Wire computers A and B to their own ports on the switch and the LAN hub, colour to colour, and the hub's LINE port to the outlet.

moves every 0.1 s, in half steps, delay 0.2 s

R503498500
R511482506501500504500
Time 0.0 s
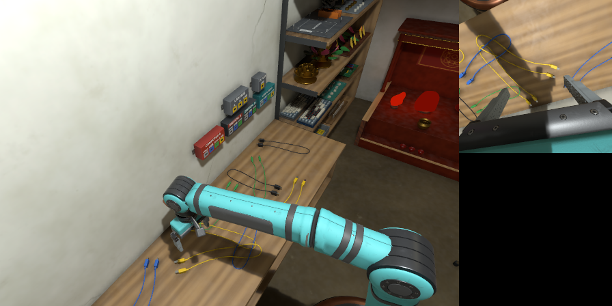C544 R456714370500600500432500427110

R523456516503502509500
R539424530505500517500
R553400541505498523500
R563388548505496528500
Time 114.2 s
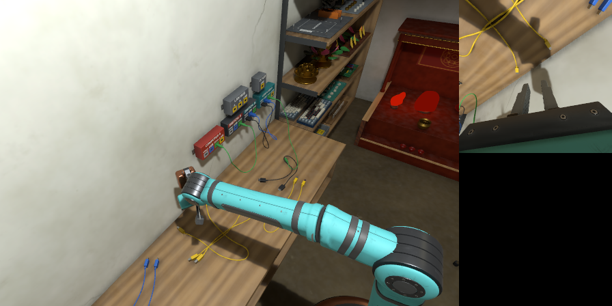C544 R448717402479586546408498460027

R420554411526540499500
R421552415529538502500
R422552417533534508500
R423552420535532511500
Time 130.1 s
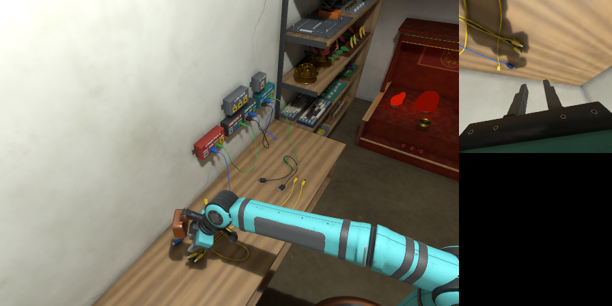C544 R453714365447585497503498400032

R452564576490458519500
R449568575490460525500
R448572575491462529500
R448576574493464531500
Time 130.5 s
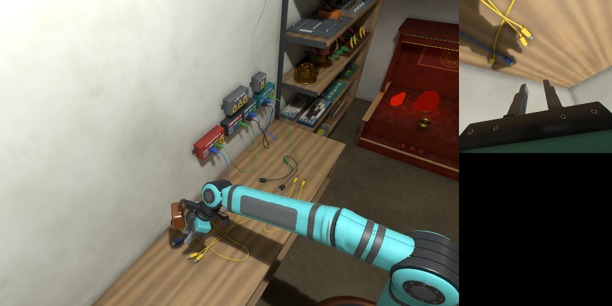C544 R446723375443580481525494403032

R448578571494466534500
R453576561495470533500
R461572550496476531500
R473562533497484523500
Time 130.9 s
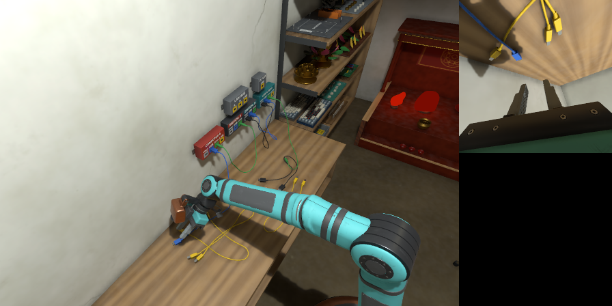C544 R436737388435567464546497412032

R483550522
R491530511499496506500
R498514503
hold
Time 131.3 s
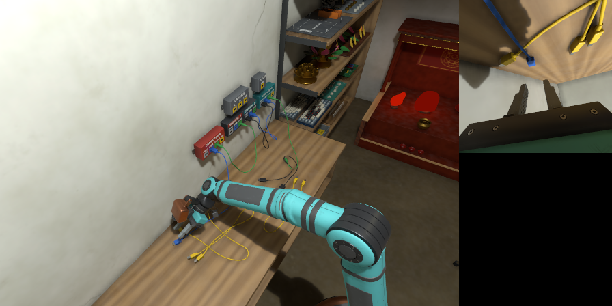C544 R433746393432560458553500415032

hold
R501498498
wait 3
R501496498
hold
hold
R496510495
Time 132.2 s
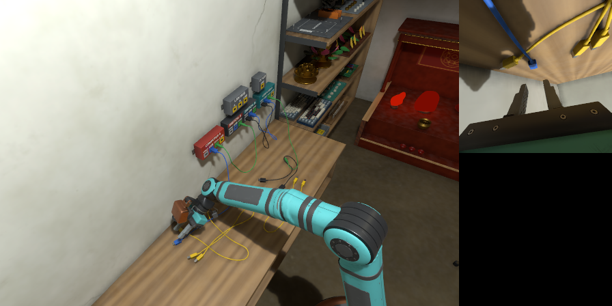C544 R432747393432560458553500415032

R494522491498502499500
R490532489498504499500
R490534489
R494538491
R497542493
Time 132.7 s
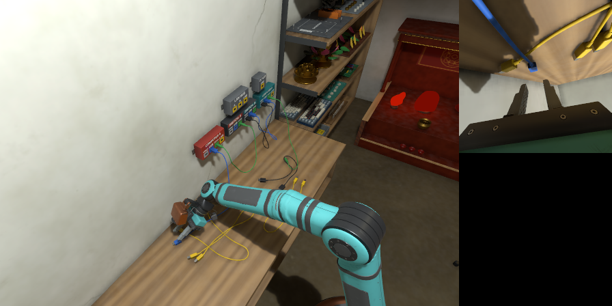C544 R431750392432560458552500415032

R499540497
R501530498
R503516499
hold
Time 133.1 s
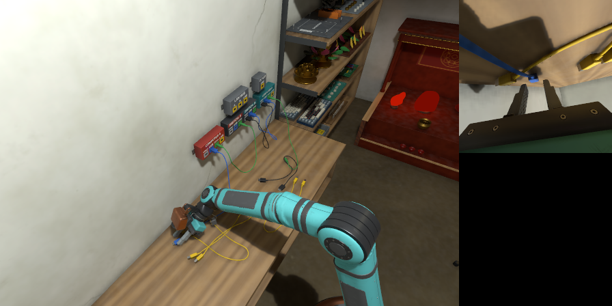C544 R430757391431560458552499414032

hold
R500498500500500500468
hold
hold
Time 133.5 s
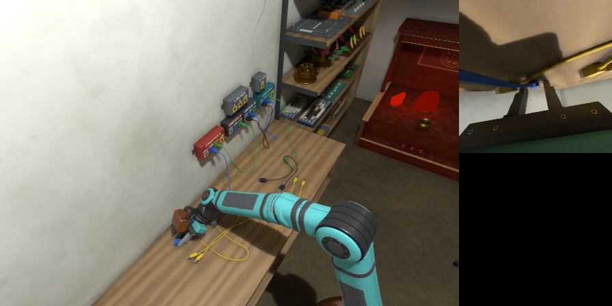C544 R430759391431560458552500414032

hold
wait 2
R506470506503504502500
R513440513505508503500
R526404527507512504500
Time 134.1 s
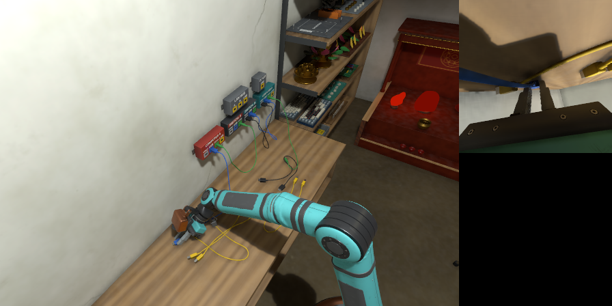C544 R430759391431560458552499414017

R538388538510518503500
R547382551510520503500
R554382556510524503500
R559384562507526504500
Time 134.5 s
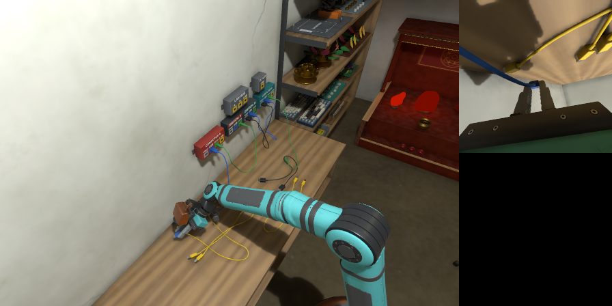C544 R434745396428560466545504411017

R563388566507526503500
R566392570507528503500
R569396574508528503500
R572400576505530504500
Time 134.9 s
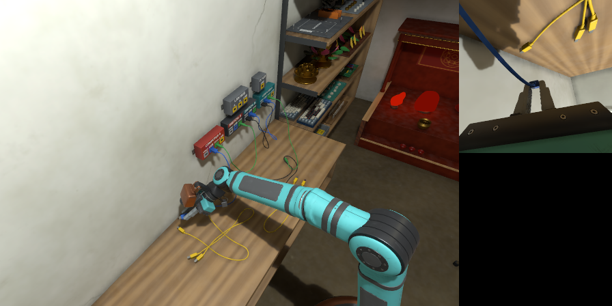C544 R442729405423560477534508406017

R575406579505530504500
R578410585503532503500
R581416587504534503500
R584420589502534502500
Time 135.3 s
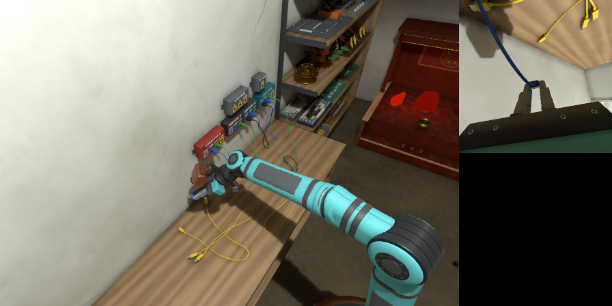C544 R455711419419559493517511402017

R587426591502536502500
R589436597502536502500
R591442599500538502500
R591450602498538502500
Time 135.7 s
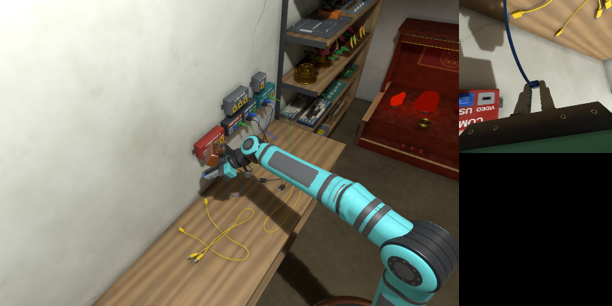C544 R466700431419558507501512401017

R593458606496538500500
R593470609496538501500
R592478612494540501500
R591492613492540500500
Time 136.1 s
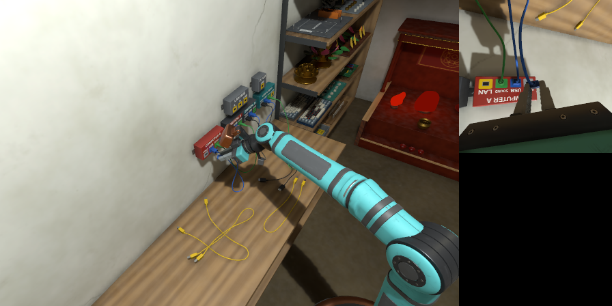C544 R481692448421557522480511403017

R587500615492540500500
R581514619489538500500
R570526620489538500500
R550534616489534501500
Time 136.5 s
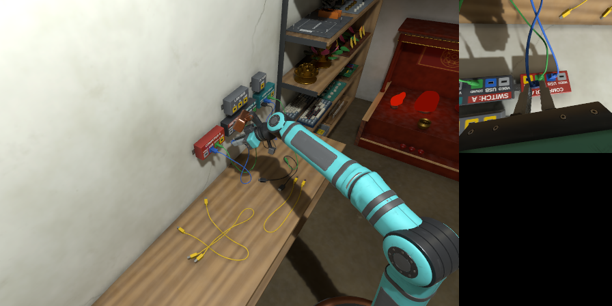C544 R495690466427558536460507409017

R528536606489528501500
R503530586
R487520562496510501500
R483508535
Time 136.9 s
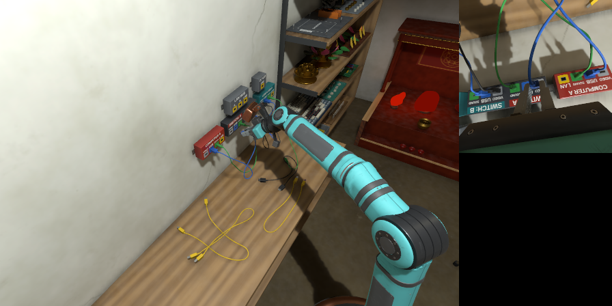C544 R505695487435561546442500418017

hold
hold
hold
hold
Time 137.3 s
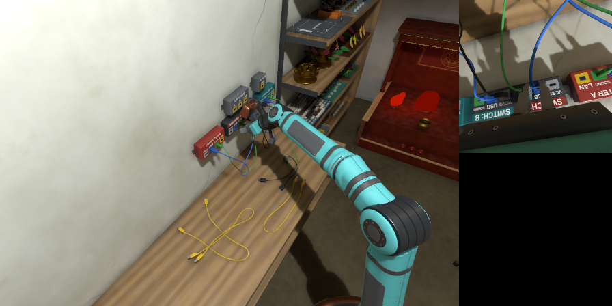C544 R503697493436561547440499420017

hold
hold
hold
hold
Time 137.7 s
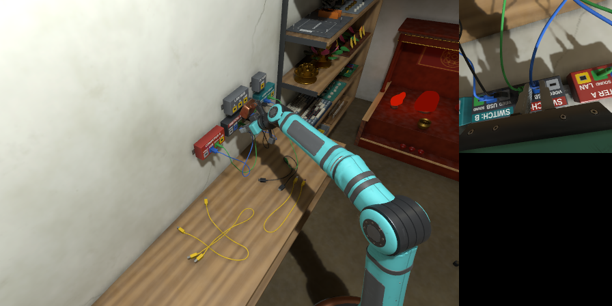C544 R503697493436561547440499420017

hold
hold
hold
hold
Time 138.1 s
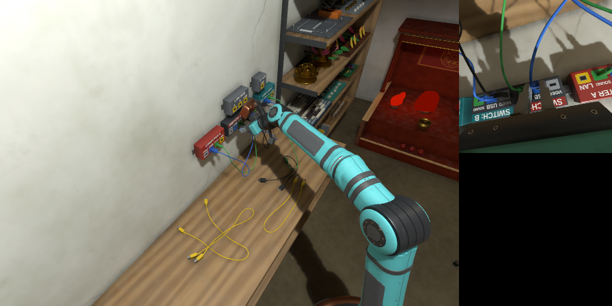C544 R503697493436561547440499420017

R494496499502498499500
R487494502503498500500
R484494505
R483494508503498500500
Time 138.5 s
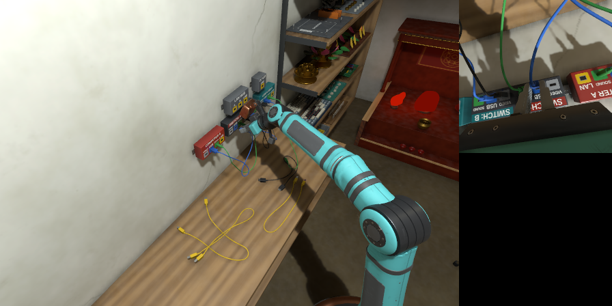C544 R502697494436561547440499420017

R486496505
R488496507
R486498505
R488498507
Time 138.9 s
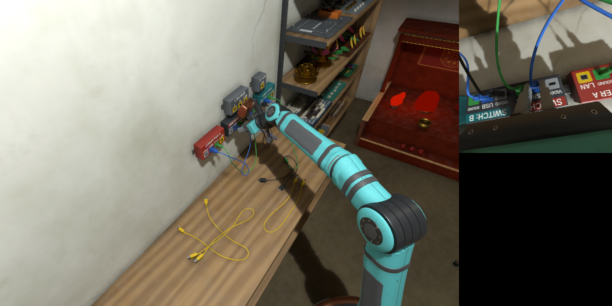C544 R500697495436561547441500419017

R483500507501502502500
R481502511
R478502511
R480502513
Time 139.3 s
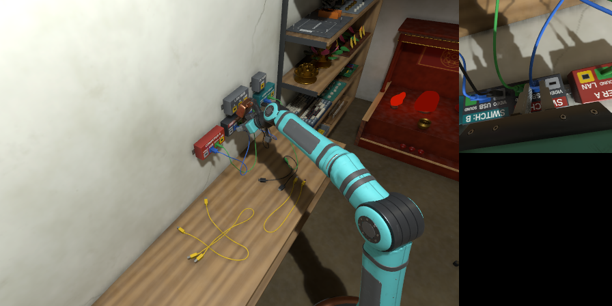C544 R499697496436561547441500419017

hold
hold
R494500502
R500496497501500502500
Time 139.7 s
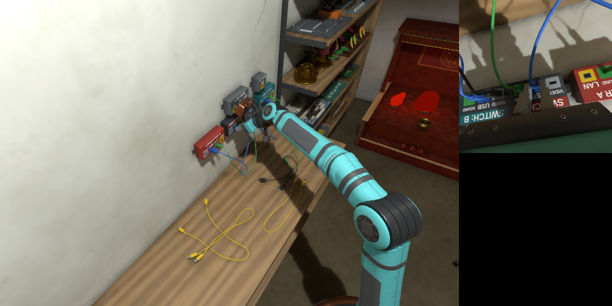C544 R498697497436561547440500420017

R502496496
R501496494
hold
hold
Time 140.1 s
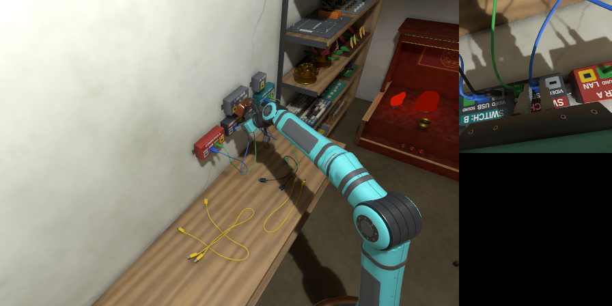C544 R498697497436561547440500420017

R499496496500500500513
hold
hold
hold
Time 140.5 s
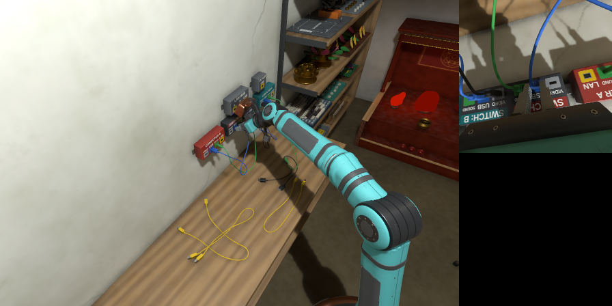C544 R498697496436561547440500420030

R505494494
R510486490
R526478478503498500500
R547472463504498499500
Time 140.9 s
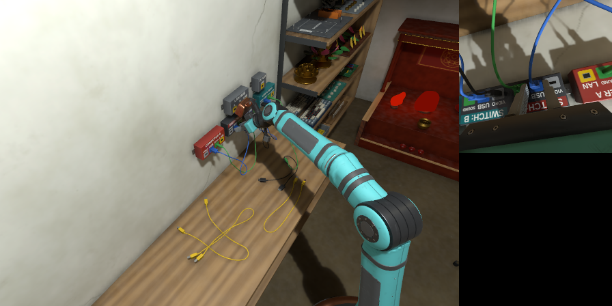C544 R498697496436561547440500420030

R567480446505494496500
R582498435505488494500
R580518437504484492500
R564532448503482490500
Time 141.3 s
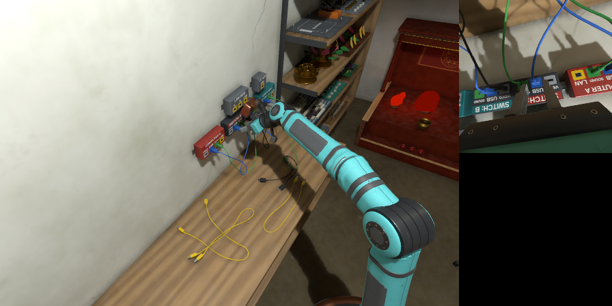C544 R508694489436561547443503418030

R542530462502486492500
hold
hold
hold
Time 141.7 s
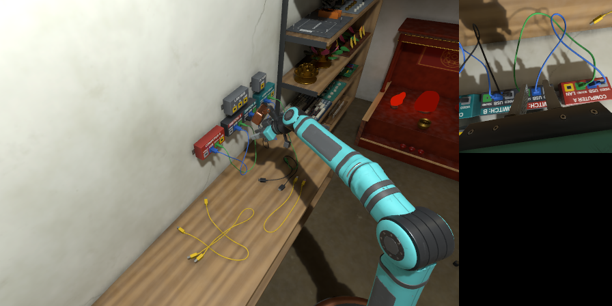C544 R516698483435563543450506414030

hold
hold
R510522490499494498505
R518550483497488495500
R528582473496478493500
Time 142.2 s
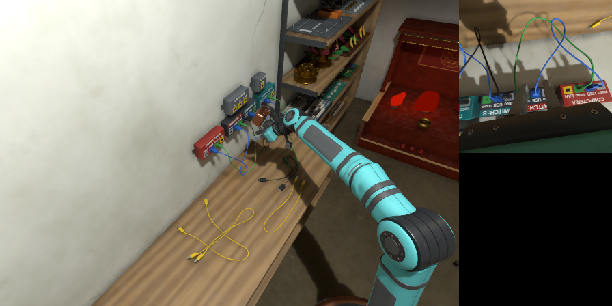C544 R516700482435563542451506413031

R534602466496468493500
R535614462497462495500
R537620460498462496500
R534622461497464499500
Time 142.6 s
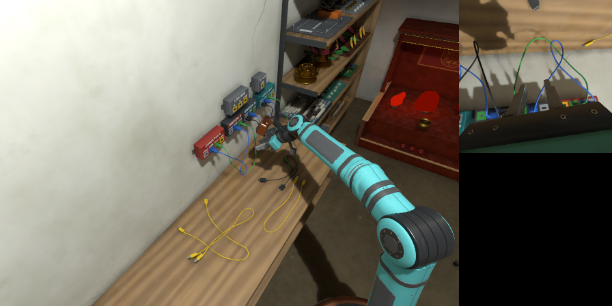C544 R521715478432566531464506407035

R531620465496466501500
R527612470494474502500
R520600477492482502500
R515582483490492500500
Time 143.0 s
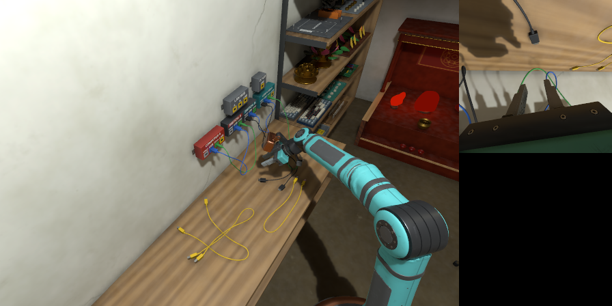C544 R526732473428567518481505402035

R508560489492496499500
R503536492494498499500
hold
hold
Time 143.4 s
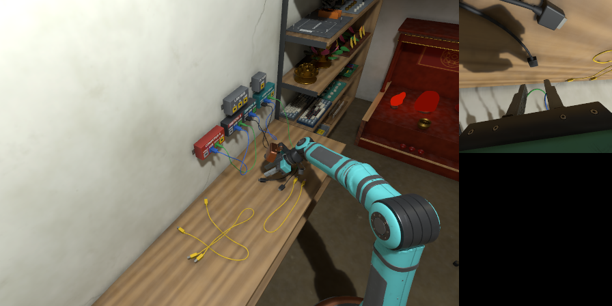C544 R528745471427567511486501401035

hold
hold
R496510499
R490522499
R486532500
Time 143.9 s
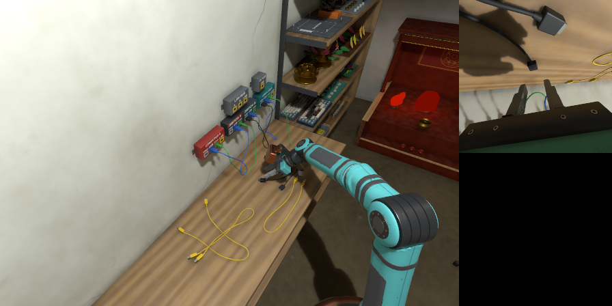C544 R528747470427567509487500401035

R486536500
R490540497
R496544497
R498538498
